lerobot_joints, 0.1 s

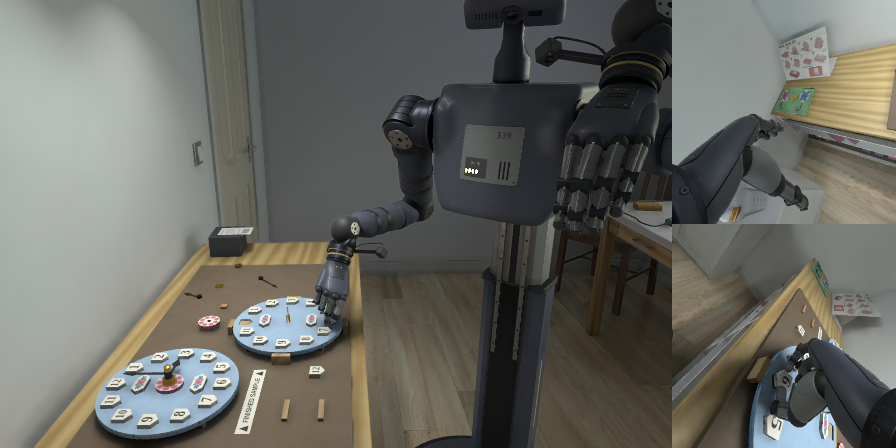R joints -40 15 15 132 38 -57 -53, 299 -288 43, 19 -21 -96, 75 67 0, 13, tips 18 27 106, 18 66 108, 7 45 63, -10 42 56, -22 42 51. L joints 89 64 -55 122 76 -98 52, 476 268 456, 0 0 -100, -100 0 0, 96, tips 15 12 123, 21 -106 124, 4 -106 125, -12 -107 122, -28 -104 102. Torso joints 807. Base. Camera 1042 403 607, -71 -64 -30, -66 75 -2
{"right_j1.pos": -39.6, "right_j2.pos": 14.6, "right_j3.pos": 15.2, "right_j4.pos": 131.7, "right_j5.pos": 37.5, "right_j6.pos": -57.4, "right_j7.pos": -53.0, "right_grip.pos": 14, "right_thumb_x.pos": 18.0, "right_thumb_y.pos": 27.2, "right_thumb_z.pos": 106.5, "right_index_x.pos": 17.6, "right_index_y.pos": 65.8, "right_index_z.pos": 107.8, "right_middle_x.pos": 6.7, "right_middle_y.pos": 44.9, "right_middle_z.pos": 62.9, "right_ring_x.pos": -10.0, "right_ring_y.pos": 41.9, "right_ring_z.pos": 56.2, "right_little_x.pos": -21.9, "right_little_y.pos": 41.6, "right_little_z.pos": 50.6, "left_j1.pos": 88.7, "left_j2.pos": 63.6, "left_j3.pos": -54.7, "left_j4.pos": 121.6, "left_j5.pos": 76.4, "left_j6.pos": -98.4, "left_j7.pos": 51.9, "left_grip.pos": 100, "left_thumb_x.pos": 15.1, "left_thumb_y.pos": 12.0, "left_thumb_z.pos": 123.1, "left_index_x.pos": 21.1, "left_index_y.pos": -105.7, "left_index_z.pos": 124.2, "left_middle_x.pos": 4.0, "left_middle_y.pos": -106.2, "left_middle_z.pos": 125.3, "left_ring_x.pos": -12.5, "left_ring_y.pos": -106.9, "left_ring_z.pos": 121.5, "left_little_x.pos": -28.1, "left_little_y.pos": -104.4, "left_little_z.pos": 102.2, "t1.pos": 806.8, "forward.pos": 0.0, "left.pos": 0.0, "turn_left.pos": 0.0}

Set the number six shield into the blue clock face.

{"right_j1.pos": -39.7, "right_j2.pos": 14.4, "right_j3.pos": 14.9, "right_j4.pos": 131.3, "right_j5.pos": 37.4, "right_j6.pos": -56.8, "right_j7.pos": -53.3, "right_grip.pos": 0, "right_thumb_x.pos": 18.1, "right_thumb_y.pos": 32.7, "right_thumb_z.pos": 104.0, "right_index_x.pos": 18.4, "right_index_y.pos": 59.7, "right_index_z.pos": 105.2, "right_middle_x.pos": 6.7, "right_middle_y.pos": 44.9, "right_middle_z.pos": 62.9, "right_ring_x.pos": -10.5, "right_ring_y.pos": 41.4, "right_ring_z.pos": 56.9, "right_little_x.pos": -21.6, "right_little_y.pos": 41.6, "right_little_z.pos": 50.4, "left_j1.pos": 88.7, "left_j2.pos": 63.6, "left_j3.pos": -54.6, "left_j4.pos": 121.6, "left_j5.pos": 76.4, "left_j6.pos": -98.4, "left_j7.pos": 51.9, "left_grip.pos": 100, "left_thumb_x.pos": 15.1, "left_thumb_y.pos": 12.0, "left_thumb_z.pos": 123.1, "left_index_x.pos": 21.1, "left_index_y.pos": -105.7, "left_index_z.pos": 124.2, "left_middle_x.pos": 4.0, "left_middle_y.pos": -106.2, "left_middle_z.pos": 125.3, "left_ring_x.pos": -12.5, "left_ring_y.pos": -106.9, "left_ring_z.pos": 121.5, "left_little_x.pos": -28.1, "left_little_y.pos": -104.4, "left_little_z.pos": 102.2, "t1.pos": 806.8, "forward.pos": 0.0, "left.pos": 0.0, "turn_left.pos": 0.0}
